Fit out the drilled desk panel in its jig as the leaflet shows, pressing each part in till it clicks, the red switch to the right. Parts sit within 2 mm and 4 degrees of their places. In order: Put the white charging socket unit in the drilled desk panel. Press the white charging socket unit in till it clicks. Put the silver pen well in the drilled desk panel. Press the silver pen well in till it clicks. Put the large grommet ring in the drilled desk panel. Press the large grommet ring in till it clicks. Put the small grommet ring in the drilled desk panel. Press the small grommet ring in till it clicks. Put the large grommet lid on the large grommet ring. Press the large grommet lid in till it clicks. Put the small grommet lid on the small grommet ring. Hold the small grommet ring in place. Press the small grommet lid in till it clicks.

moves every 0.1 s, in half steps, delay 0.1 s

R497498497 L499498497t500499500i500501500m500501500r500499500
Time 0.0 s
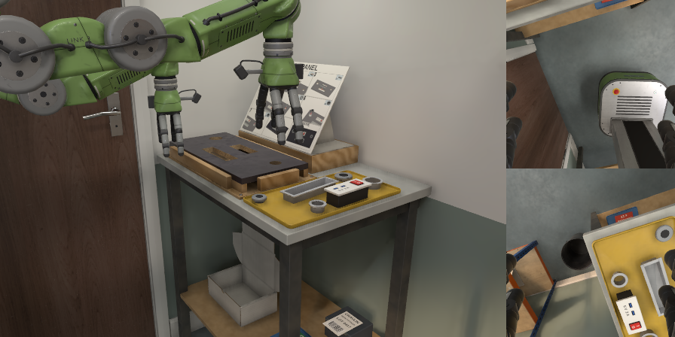C518 R511551471500600500471500596126t518426647i518574647m482574647r482426647e449503427 L442574531500600500529500404126t518574647i518426647m482426647r482574647e379532491

R497500486t500506500i500494500m500494500r500506500 L502498488t500494500i500506500m500506500r500494500
R495506468t500512500i500489500m500489500r500511500 L508498471t500488500i500512500m500512500r500488500
R492514435t500511500i500489500m500489500r500511500 L521498444t500489500i500511500m500511500r500489500
R488520400500502500500t500509499i500490499m500490499r500510499 L536498413t500491500i500511500m500511500r500489500
R484526375500506500500t500506500i500489500m500489500r500511500 L541498387t500494500i500511500m500511500r500489500
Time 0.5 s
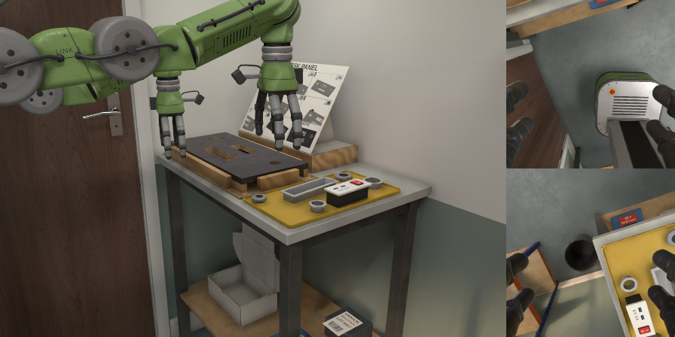C518 R510553462500600500472500596108t518438647i518562647m482562647r482438647e447506423 L445574523500600500529500404107t518561647i518438647m482438647r482561647e378531489

R484528364500506500500t500505500i500489500m500489500r500511500 L541498377t500495500i500511500m500511500r500489500e508496477
R484530362499506502500t500505500i500495500m500495500r500505500 L504496384t500495500i500511500m500511500r500489500e483502477
R484530362499508502500t500507500i500496500m500496500r500504500 L450496405t500493500i500511500m500511500r500489500
R482530363497508501500t500508500i500496500m500496500r500504500 L404496435t500492500i500511500m500511500r500489500
R479530365497508501500t500502501i500490500m500490500r500510500 L377496464t500492500i500512500m500512500r500489500e384504481
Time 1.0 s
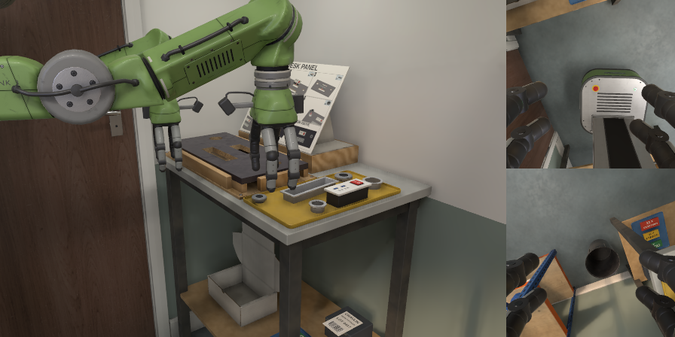C518 R506562422500600501478499598084t518450647i518550647m482550647r482450647e434519399 L441574493500600501528501404077t518550647i518457647m482457647r482543647e366530481

R481528365497508501500t500515499i500470496m500470496r500530496 L366496481t500491500i500512500m500512500r500488500e379504481
R484530364497508501500t500501500i500501500m500501500r500499500 L369496484t500491500i500512500m500512500r500488500
R486530365497508501500t500499499i500509500m500509500r500491500e474510454 L388496487t500492500i500512500m500512500r500488500e438494490
R486532363497508501500e478508456 L408498490t500489500i500513500m500513500r500487500e423524484
R486532363498508499500e484510458 L431500492t500488500i500512500m500512500r500487500e439524486
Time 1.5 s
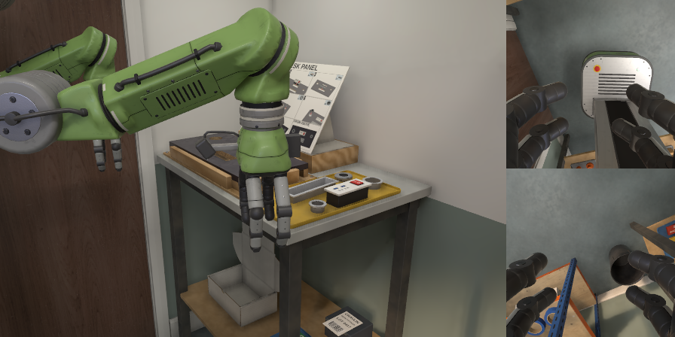C518 R501570385500600501486499599076t518453646i518545647m482545647r482455647e426524386 L410572488501600500528500404045t518536647i518475647m482475647r482525647e337533477

R484532364498508499500 L453500495t500487500i500506500m500506500r500494500e460510492
R485528367497508501500 L475500499t500487500i500505500m500505500r500495500e482500496
R484528370497506501500 L489500500t500498499i500504499m500504499r500496499e494498498
R487528384498504499500 Lt500490496i500517493m500517493r500483493e500500500
R488528404 Lt500496500i500501500m500501500r500499500
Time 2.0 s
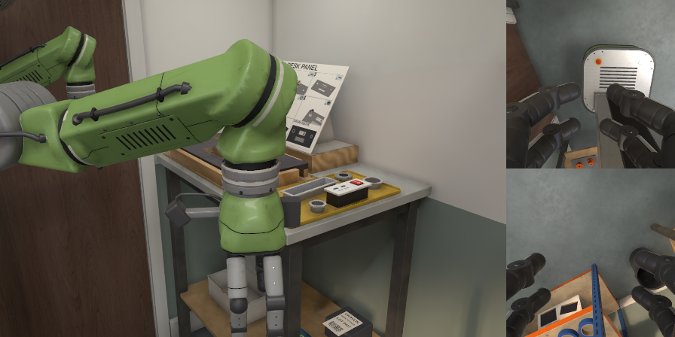C518 R497578351500600501491499600078t518453646i518547646m482547646r482453646e425526375 L404572487500600500529500404017t518521646i518488645m482488645r482512645e332535476

R492524433 Lt500497501
R495522462 Lt500502501i500495502m500495502r500505502
R495514485 Lt500499500i500496501m500496501r500504501
R497504497
hold
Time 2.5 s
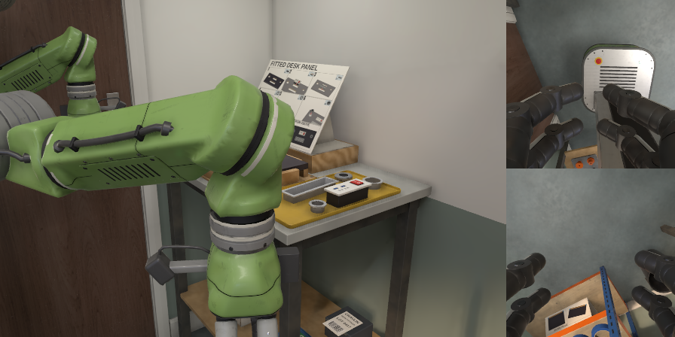C518 R496583340500600501492499600078t518453646i518547646m482547646r482453646e426528371 L404572487500600500529500404016t518517646i518485646m482485646r482515646e332535476

hold
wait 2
L497500501
R497496501
L496500501
hold
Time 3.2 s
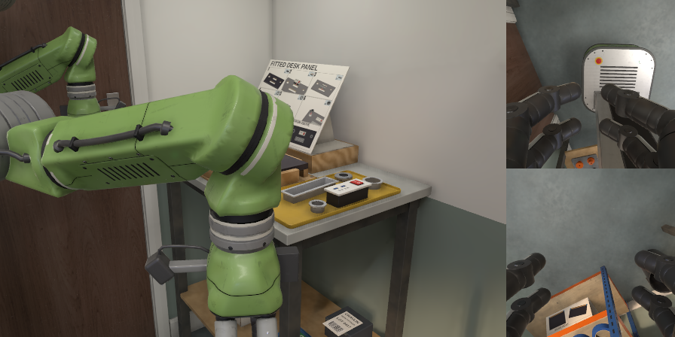C518 R496583340500600500492500600078t518453646i518547646m482547646r482453646e426528371 L404572487500600500529500404017t518516646i518484647m482484647r482516647e332535475

L497500501
hold
B501500501
B505503505
B512509512
B520515520
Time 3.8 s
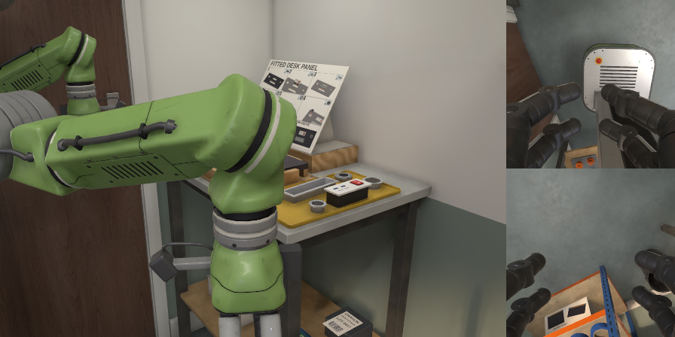C518 R499583344500600501490499599078t518453646i518547646m482547646r482453646e428528375 L404572489500600501530501405017t518516646i518484647m482484647r482516647e333535477

B528520527
B536525534
B542530541
B546534546
B550537550
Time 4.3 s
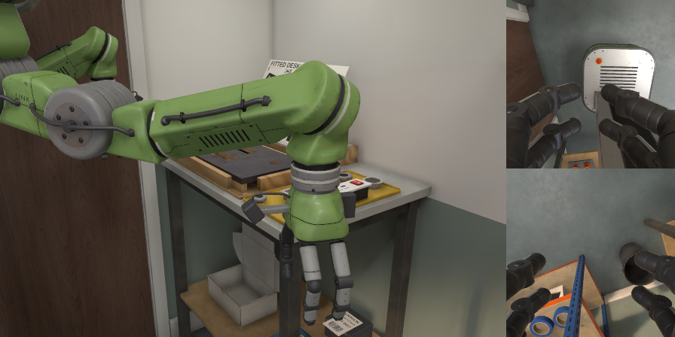C518 R524583385500600500477500597078t518453646i518547646m482547646r482453646e449528405 L410572516500600500543500410017t518516646i518484647m482484647r482516647e341535493

B553539552
B554540554
B554541555
B554540554
B552538552
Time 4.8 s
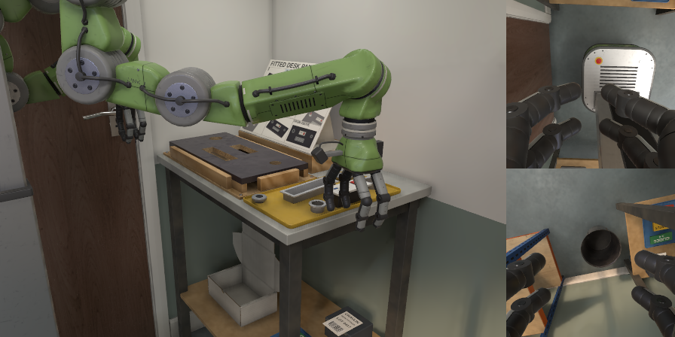C518 R549583450500600500457500590078t518453646i518547646m482547646r482453646e472528454 L411573555500600500560500420017t518516646i518484647m482484647r482516647e348535518

B548536549
B544533544
B539528538
B532523532
B525518525
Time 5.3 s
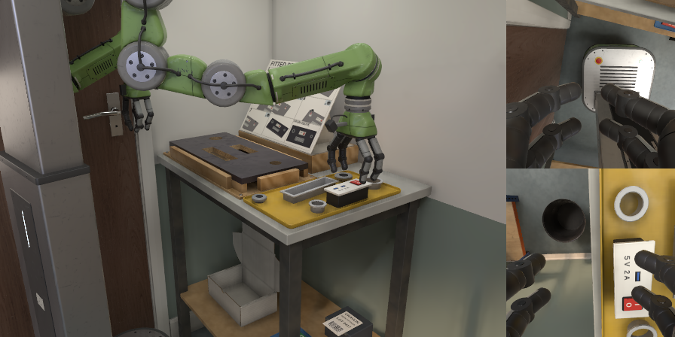C518 R559583503500600500444500583078t518453646i518547646m482547646r482453646e483528494 L406573585500600500572500431017t518516646i518484647m482484647r482516647e349535539

B518512517
B509506509
hold
hold
hold
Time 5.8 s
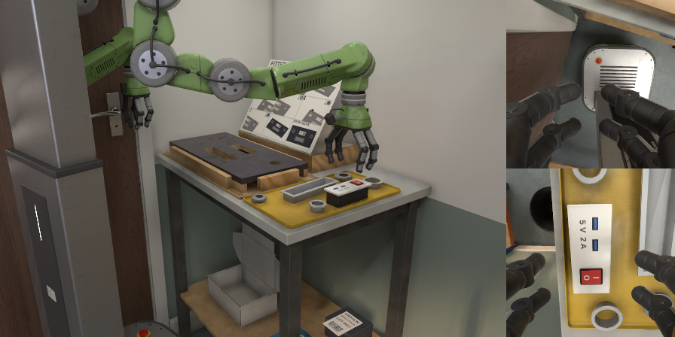C518 R560583513500600500441500581078t518453646i518547646m482547646r482453646e484528503 L405572591500600500574500433017t518516646i518484647m482484647r482516647e349535543

hold
hold
hold
hold
hold
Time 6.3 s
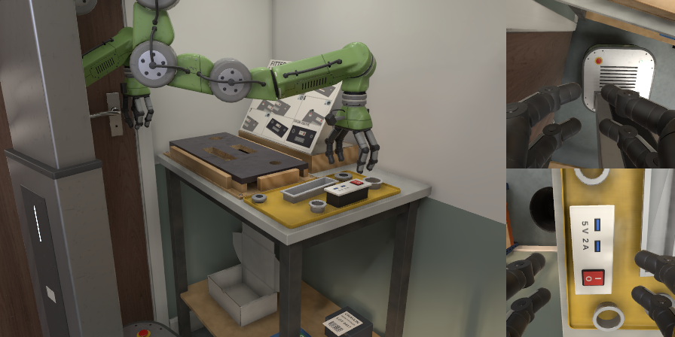C518 R560583514500600500441500581078t518453646i518547646m482547646r482453646e484528503 L405573591500600500574500433017t518516646i518484647m482484647r482516647e350535543

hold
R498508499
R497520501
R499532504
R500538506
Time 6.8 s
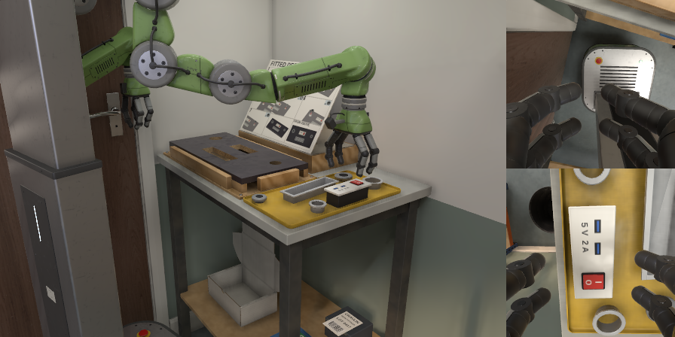C518 R560586513500600500441500581078t518453646i518547646m482547646r482453646e484529503 L405572591500600500574500433017t518516646i518484647m482484647r482516647e350535543

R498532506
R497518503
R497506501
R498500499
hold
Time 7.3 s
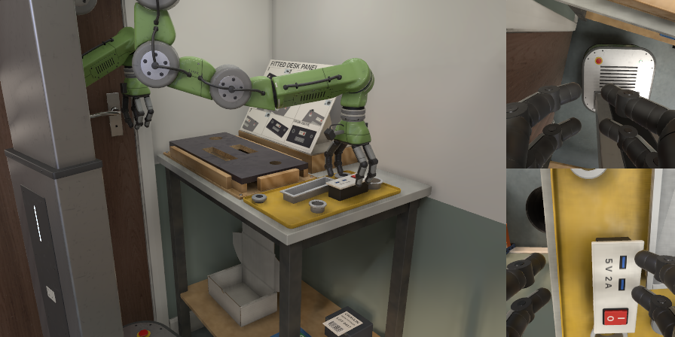C518 R560592515500600500441500581078t518453646i518547646m482547646r482453646e484532503 L405572591500600500574500433017t518516646i518484647m482484647r482516647e350535543

hold
R500486506
R502474518
R507478539
R510492555
R509504544
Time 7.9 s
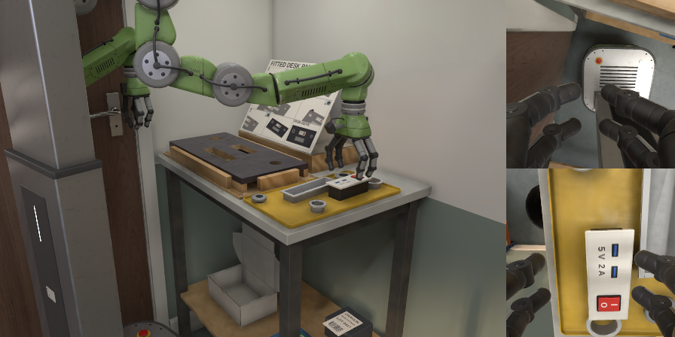C518 R562589520500600500441500581078t518453646i518547646m482547646r482453646e487530506 L405572591500600500574500433017t518516646i518484647m482484647r482516647e350535543

R506510525500498500500
R501508509
hold
hold
hold
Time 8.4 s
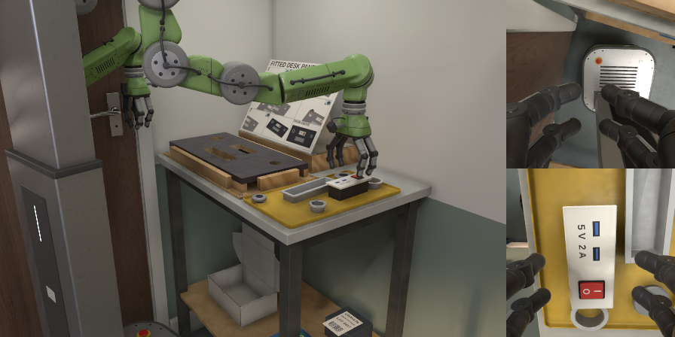C518 R563591525500600500440500580078t518453646i518547646m482547646r482453646e488530508 L405572591500600500574500433017t518516646i518484647m482484647r482516647e350535543

R496520501t500504500i500497500m500497500r500503500
R497540501t500506500i500495500m500495500r500505500
R497538501i500494500m500494500r500505500
R498524499t500505500i500495500m500495500r500505500
Rt500505500i500495500m500495500r500505500
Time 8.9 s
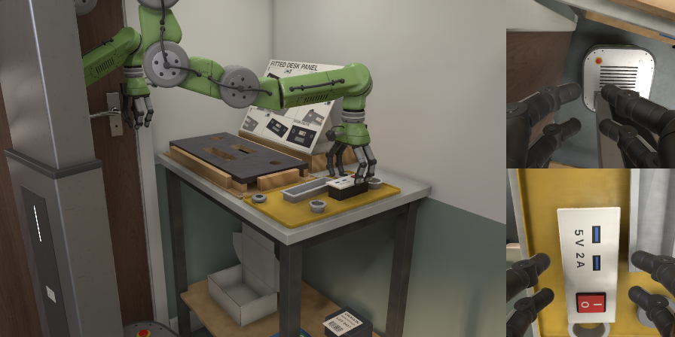C518 R563598526499600500440500580068t518458646i518542646m482542646r482457646e488533508 L405572591500600500574500433017t518516646i518484647m482484647r482516647e350535543

R496502499t500505500i500495500m500495500r500505500
Rt500505500i500495500m500495500r500505500
Rt500505500i500495500m500495500r500505500
Rt500505500i500495500m500495500r500505500
Rt500505500i500495500m500495500r500505500
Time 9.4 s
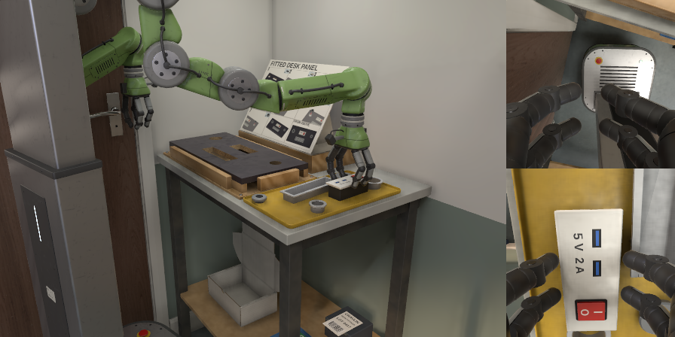C518 R563599525500600500440500580054t518465646i518536646m482536646r482464646e488534508 L405572591500600500574500433017t518516646i518484647m482484647r482516647e350535543

Rt500499500i500500501m500499500r500505500
Rt500502500i500496500m500496500
Rt500509499i500487498m500487498r500511498
Rt500515496i500478494m500479495r500519495
R498494499t500516496i500477494m500477494r500522494
R498480499
R497458503501504498500
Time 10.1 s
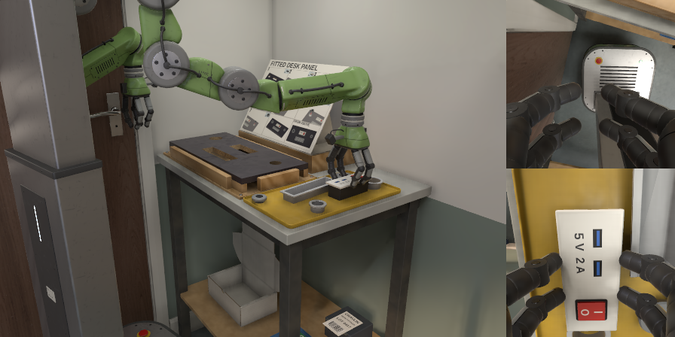C518 R563597525500600500440500580049t518468646i518533647m482532646r482468646e488533508 L405572591500600500574500433017t518516646i518484647m482484647r482516647e350535543

R484430515500518500500
R465410532500532500500
R440428559500544500500
R420460579499552502500
R413484587499556502500e453510519
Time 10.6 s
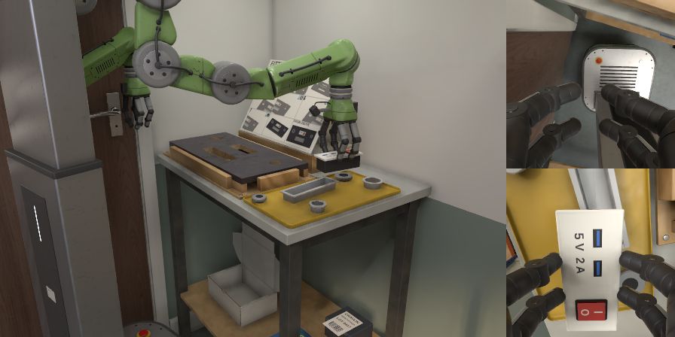C518 R552581537501600500468500595049t518468646i518533647m482532646r482468646e480531510 L405572591500600500574500433017t518516646i518484647m482484647r482516647e350535543

R415494588499558502500e455512518
R418500583501558503500e462512516
R422500580502558501500
R422500580502556501500
R420500579501556503500
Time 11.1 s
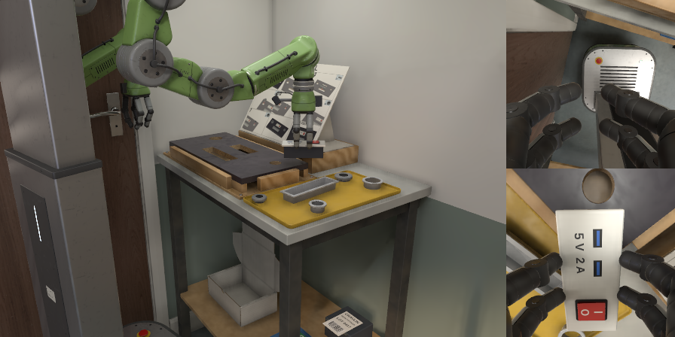C518 R532580558501600499516500599049t518468646i518533647m482532646r482468646e471534514 L405572591500600500574500433017t518516646i518484647m482484647r482516647e350535543

R419498581502556501500
R418498583502556501500
R416500584502558501500
R413500587502556501500
R409500590502552501500
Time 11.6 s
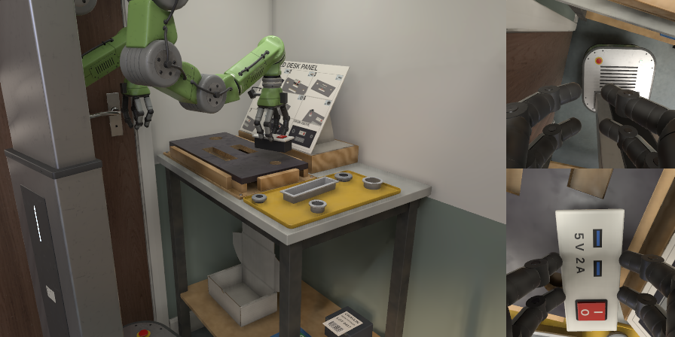C518 R511580581501600499564500577049t518468646i518533647m482532646r482468646e466538521 L405572591500600500574500433017t518516646i518484647m482484647r482516647e350535543

R412500589502548501500
R423506576502532501500
R440512559504514501500
R464516536
R484518515502500501500e495504507
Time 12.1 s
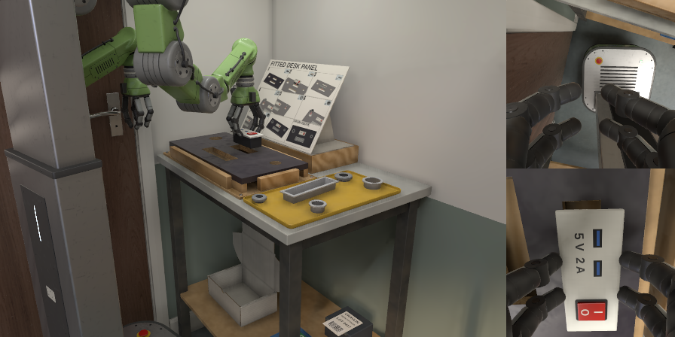C518 R491583602501600499584500554049t518468646i518533647m482532646r482468646e462541533 L405573591500600500574500433017t518516646i518484647m482484647r482516647e350535543

R494512504e498500499
R498502499
hold
hold
hold
hold
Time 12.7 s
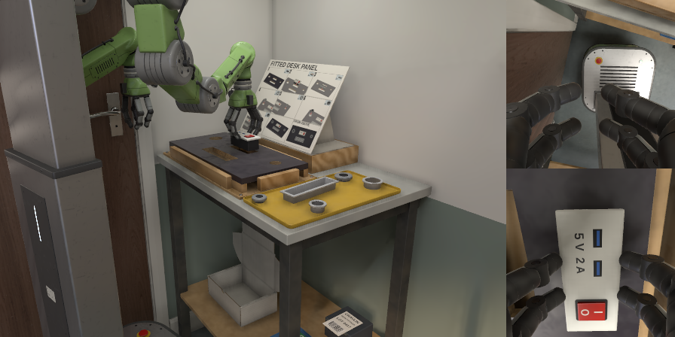C518 R490585602500600500584500554049t518468646i518533647m482532646r482468646e462541533 L405573591500600500574500433017t518516646i518484647m482484647r482516647e350535543

hold
R501498496
hold
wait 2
R497498497
R494498493500498500500
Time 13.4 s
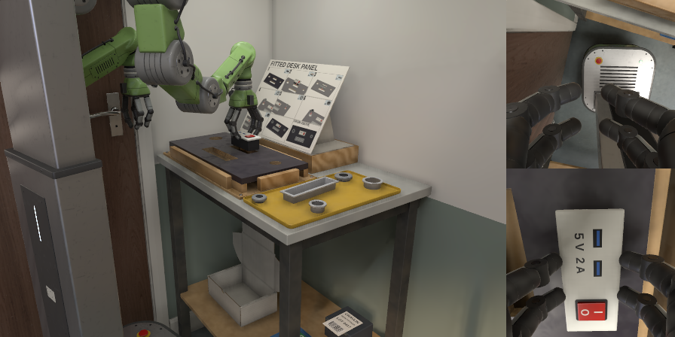C518 R490585602500600500584500554049t518468646i518533647m482532646r482468646e462541533 L405573591500600500574500433017t518516646i518484647m482484647r482516647e350535543

R491500490500496500500
hold
R498502495
R499506497
R499508497
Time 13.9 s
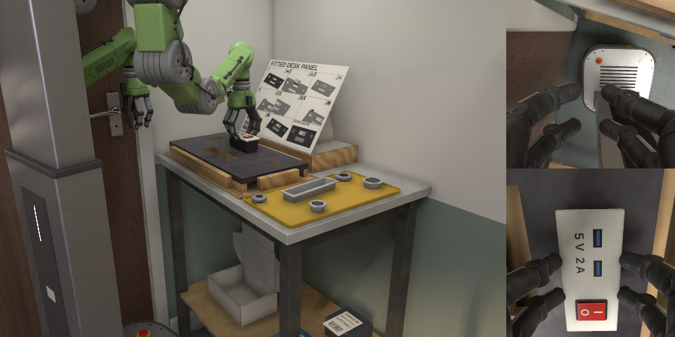C518 R489585601500600500583500556049t518468646i518533647m482532646r482468646e461542532 L405573591500600500574500433017t518516646i518484647m482484647r482516647e350535543

R501506498
R501504498
R499502497
hold
hold
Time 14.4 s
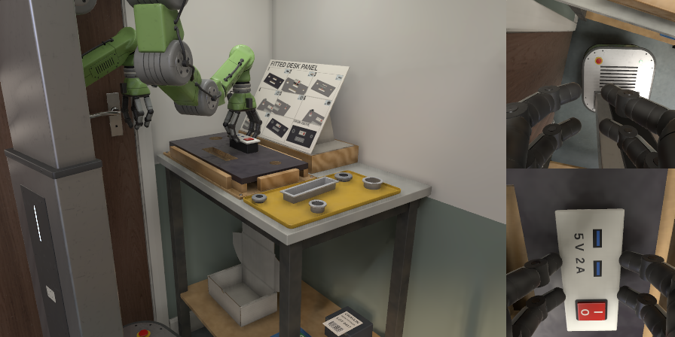C518 R489587601500600500583500556049t518468646i518533647m482532646r482468646e461543532 L405573591500600500574500433017t518516646i518484647m482484647r482516647e350535543

hold
R499508497
R499518497
R499522497
R499522497
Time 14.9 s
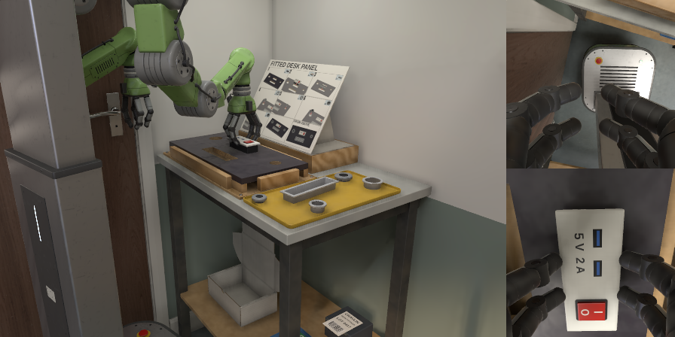C518 R489590601500600499583500556049t518468646i518533647m482532646r482468646e461544531 L405573591500600500574500433017t518516646i518484647m482484647r482516647e350535543

R501518498
R501512498
hold
R499500497
hold
hold
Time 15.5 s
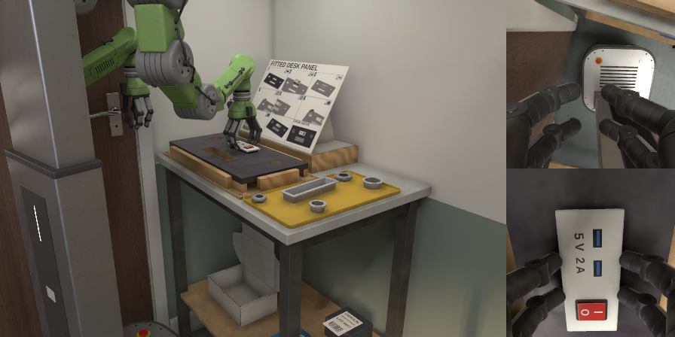C518 R489594601500600500583500556049t518468646i518533647m482533646r482467646e461545531 L405573591500600500574500433017t518516646i518484647m482484647r482516647e350535543

Rt500511497i500483496m500483496r500516496
Rt500504499i500494499m500494499r500506499
Rt500499500i500501500m500501500r500499500
Rt500499500i500501500m500501500r500499500
Rt500498500i500502500m500502500r500499500
Rt500498500i500502500m500502500r500498500
Rt500495500i500505500m500505500r500495500
Ri500504500
hold
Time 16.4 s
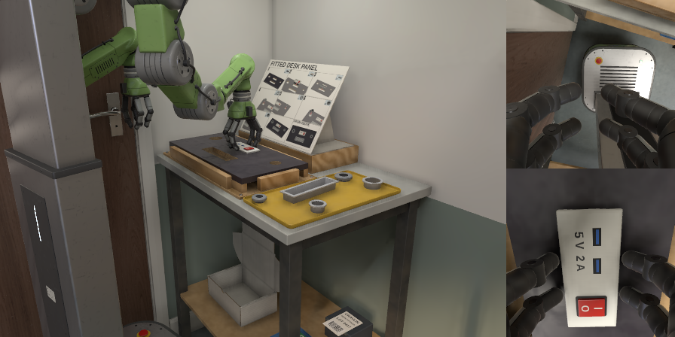C518 R489594601500600500583500556059t518463647i518538647m482537647r482463646e461545531 L405573591500600500574500433017t518516646i518484647m482484647r482516647e350535543

hold
R498496499
R493486506
R484476509
R462482488
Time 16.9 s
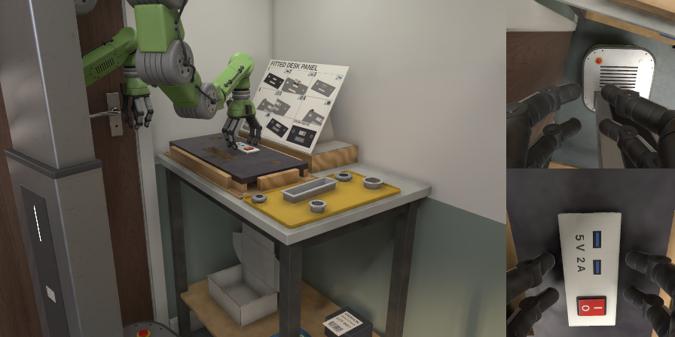C518 R488592602500600500583500556062t518461646i518539647m482539647r482461646e461545531 L405573591500600500574500433017t518516646i518484647m482484647r482516647e350535543

R443496464
R459506466
R484512486
R499518497
R500524500
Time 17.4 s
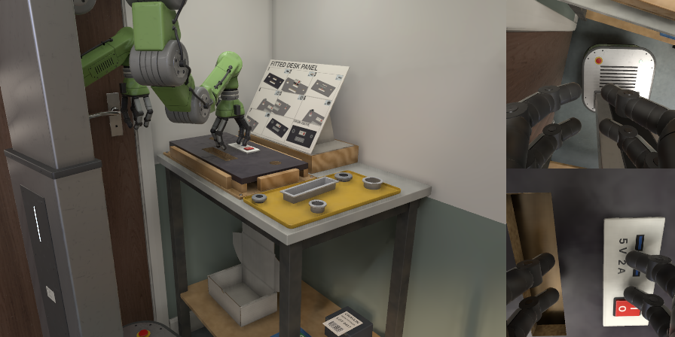C518 R479592597501600500583499556062t518461646i518539647m482539647r482461646e456547526 L404572591500600500574500433017t518516646i518484647m482484647r482516647e350535543

R501526498
R499530497
R498530495i500503501
Ri500505502m500504502
hold
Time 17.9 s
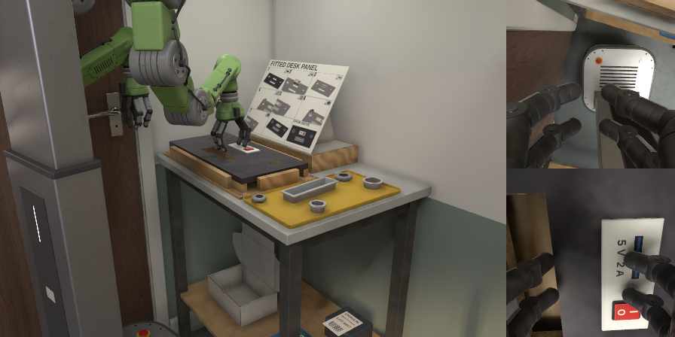C518 R480594598503600502583496555060t518461647i518537645m482538645r482461646e456548525 L404572590500600500574500433017t518516646i518484647m482484647r482516647e350535543

Ri500505503m500504503
R499524497t500498500i500507503m500506503r500497500
R499506497t500494500i500512502m500511502r500494500
R499486496t500495500i500514502m500512502r500495500
R505472498i500513501m500511501
R512462490499496504500i500502500m500501500
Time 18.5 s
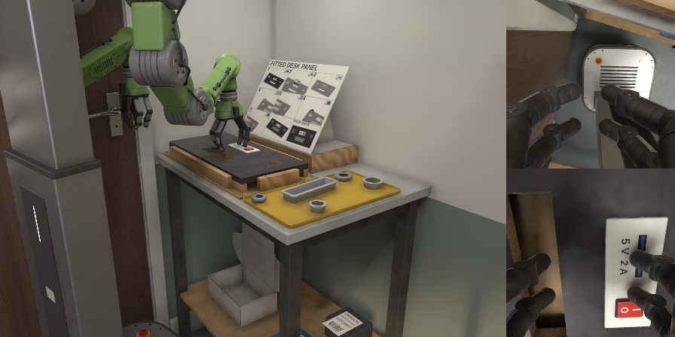C518 R479591597502600501583498556076t518456647i518548648m482547648r482456646e456547526 L404573591500600500574500433017t518516646i518484647m482484647r482516647e350535543

R532466459499480502500i500496499m500497499
R553474430499464502500i500494499m500496499
R563486416497452501500m500497499
R567494416498446499500
R566500420498444499500
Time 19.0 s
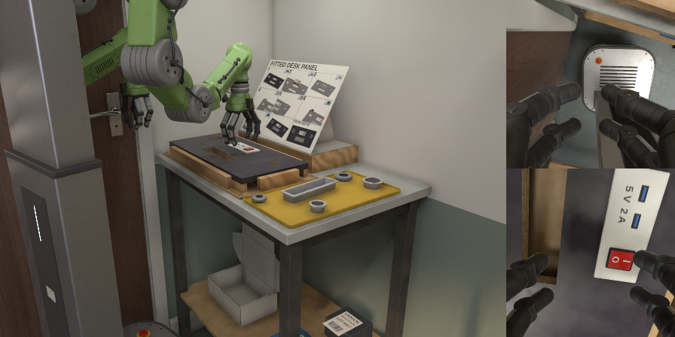C518 R491585583500600500563500577073t518456647i518545647m482545647r482456646e457544516 L405572591500600500574500433017t518516646i518484647m482484647r482516647e350535543

R562500425498444499500
R558500428498444499500
R558500430498444499500
R557500427499444497500
R557500427499444497500
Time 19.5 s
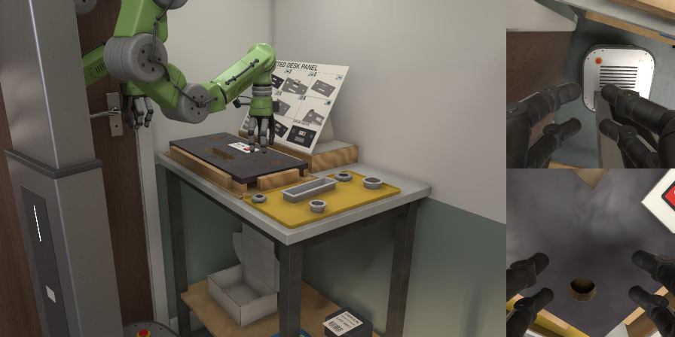C518 R506585565499600501521500598073t518456647i518545647m482544646r482456646e457542509 L405572591500600500574500433017t518516646i518484647m482484647r482516647e350535543

R558500428498446499500
R558500428498446499500
R562500425499444497500
R565502422499444497500
R566508418498446499500
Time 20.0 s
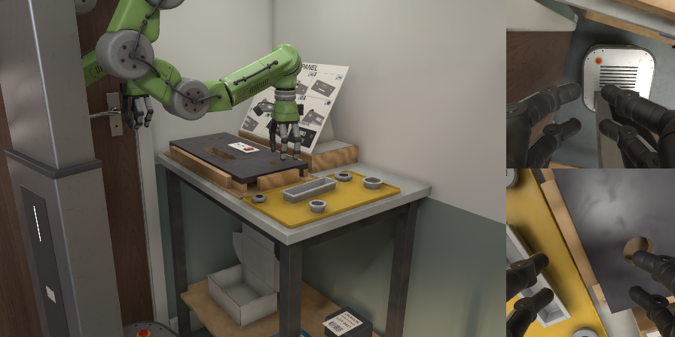C518 R524585543500600501465499594073t518456647i518545647m482544646r482456646e459538504 L405572591500600500574500433017t518516646i518484647m482484647r482516647e350535543

R564516419499450497500
R551534438499466497500
R534548459499482497500e512498496 Le500502500
R516544478
R505530493499498497500
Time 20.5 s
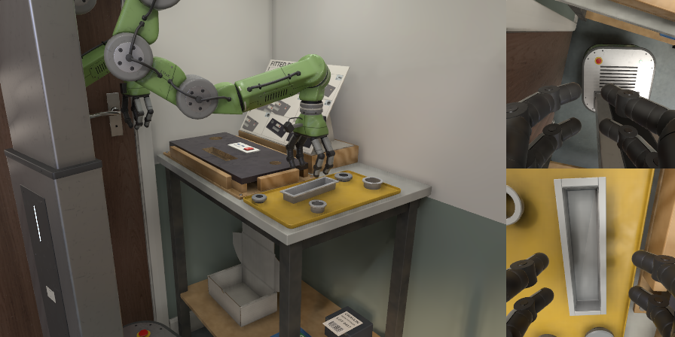C518 R537593526499600501437499577073t518456647i518545647m482544646r482456646e464537503 L405572591500600500574500433017t518516646i518484647m482484647r482516647e350535543

R498516499
hold
hold
hold
hold
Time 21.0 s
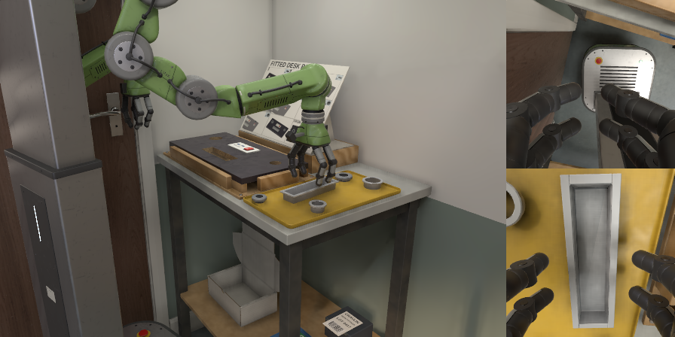C518 R537596526500600500436500577073t518456647i518545647m482544646r482456646e464538503 L405572591500600500574500433017t518516646i518484647m482484647r482516647e350535543

hold
R499500502
hold
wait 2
R497514501t500505500i500495500m500495500r500505500
R497530503
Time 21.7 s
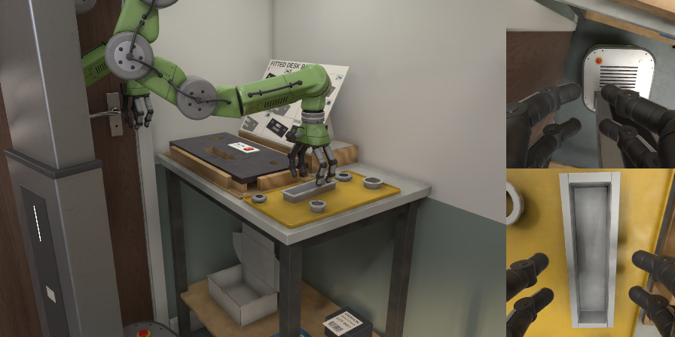C518 R537597526500600500437500577073t518456647i518545647m482544646r482456646e464539503 L405572591500600500574500433017t518516646i518484647m482484647r482516647e350535543

R497530501500502500500t500505500i500495500m500495500r500505500
R498522499t500505500i500495500m500495500r500505500
R498512499t500505500i500495500m500495500r500505500
Rt500505500i500495500m500495500r500505500
Rt500505500i500495500m500495500r500505500
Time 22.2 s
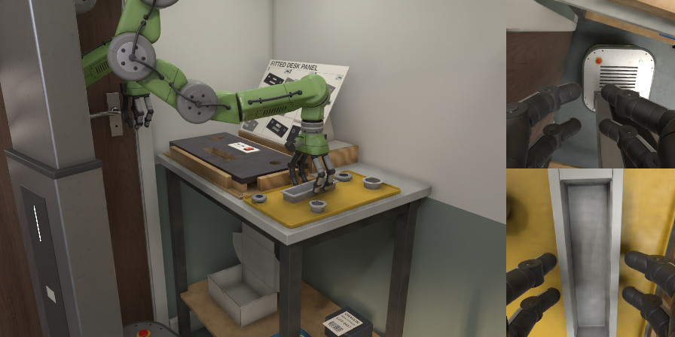C518 R537603527500600500437500578058t518464647i518537647m482537646r482463646e463540503 L405572591500600500574500433017t518516646i518484647m482484647r482516647e350535543

Rt500505500i500495500m500495500r500505500
Rt500500499i500499500m500499500r500505500
Rt500504499i500494499m500494499r500505499
Rt500510498i500485497m500486497r500513497
Rt500516496i500477494m500477494r500521494
R498496499t500516496i500477494m500477494r500522494
R498480499
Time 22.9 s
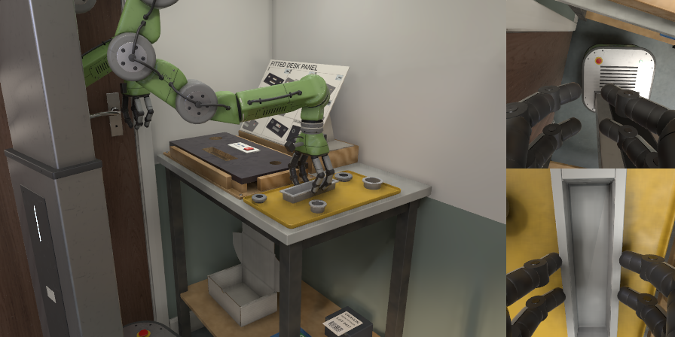C518 R537603526500600500437500578049t518468646i518533646m482533646r482468646e463540503 L405572591500600500574500433017t518516646i518484647m482484647r482516647e350535543

R496460505500496500500
R487430525500482500500
R473414545500464500500
R456430573500452500500
R442460594499446502500
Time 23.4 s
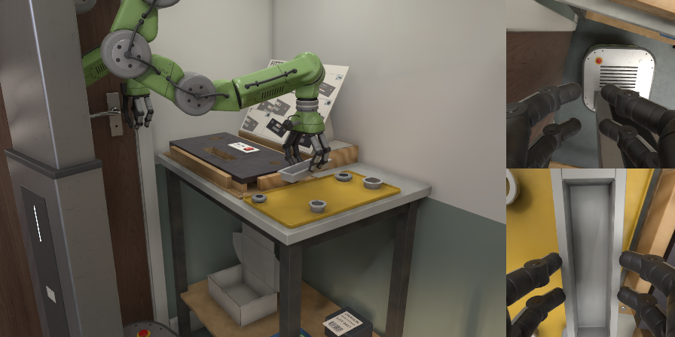C518 R531586536501600500421500561049t518468646i518533646m482533646r482468646e462535504 L405572591500600500574500433017t518516646i518484647m482484647r482516647e350535543

R435482597499442502500
R432494592499442502500
R427500584500442500500
R421500576502442501500
R413500568501442503500
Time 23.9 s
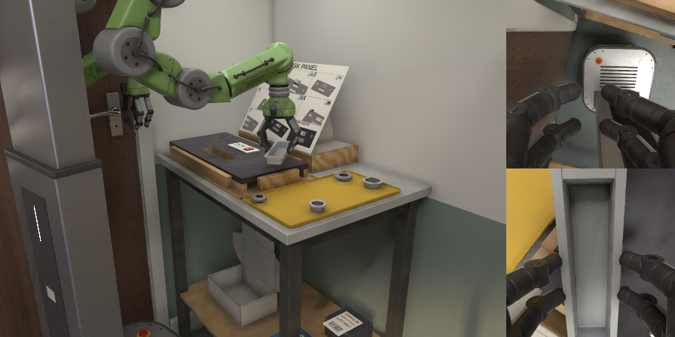C518 R515584558501600499402501517049t518468646i518533646m482533646r482468646e458533507 L405573591500600500574500433017t518516646i518484647m482484647r482516647e350535543

R408500566501442503500
R403500562502444501500
R396500562502444501500
R392500563501444503500
R392502563501448503500
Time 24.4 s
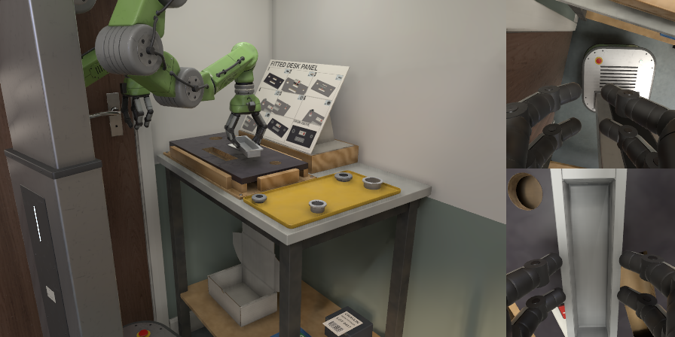C518 R489584576501600499406501465049t518468646i518533646m482533646r482468646e454533509 L405572591500600500574500433017t518516646i518484647m482484647r482516647e350535543

R406508553501466503500
R425514543501482503500
R452520525501492503500
R479520511
R492512504
